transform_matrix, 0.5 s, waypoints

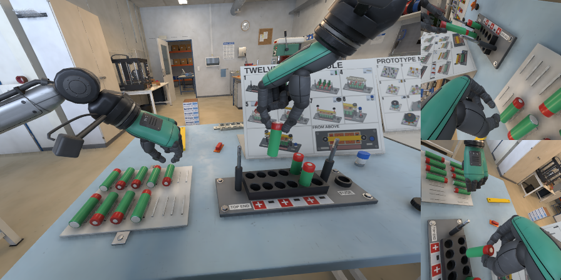R 560 -72 161, 10 -6 -99, 54 84 0, 6, tips 15 32 124, 15 62 125, 7 45 63, -10 43 56, -22 42 51. L 572 176 64, 41 15 -90, -17 98 9, 4, tips 16 -33 123, 16 -60 124, 7 -44 72, -10 -40 65, -21 -39 58. Base. Head 9 4. Camera 268 14 269, 89 15 -44, 14 -99 -6
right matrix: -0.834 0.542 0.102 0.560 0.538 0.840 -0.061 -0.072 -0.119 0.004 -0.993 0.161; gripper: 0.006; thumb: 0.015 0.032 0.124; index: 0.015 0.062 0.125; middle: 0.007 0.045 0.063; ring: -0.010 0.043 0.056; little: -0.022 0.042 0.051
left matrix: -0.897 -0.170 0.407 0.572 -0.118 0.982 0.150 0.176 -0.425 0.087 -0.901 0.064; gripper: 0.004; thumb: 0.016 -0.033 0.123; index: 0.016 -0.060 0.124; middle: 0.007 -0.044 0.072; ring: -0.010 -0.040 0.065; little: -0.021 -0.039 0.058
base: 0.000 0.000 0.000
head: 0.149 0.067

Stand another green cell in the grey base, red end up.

right matrix: -0.760 0.617 0.205 0.571 0.594 0.787 -0.166 -0.080 -0.264 -0.004 -0.964 0.157; gripper: 0.000; thumb: 0.017 0.049 0.119; index: 0.018 0.045 0.120
left matrix: -0.900 -0.186 0.394 0.576 -0.134 0.979 0.156 0.182 -0.415 0.088 -0.906 0.050; gripper: 0.013; thumb: 0.015 -0.027 0.124; index: 0.015 -0.067 0.125; middle: 0.006 -0.044 0.074; ring: -0.010 -0.040 0.066; little: -0.021 -0.039 0.060
head: 0.148 0.069
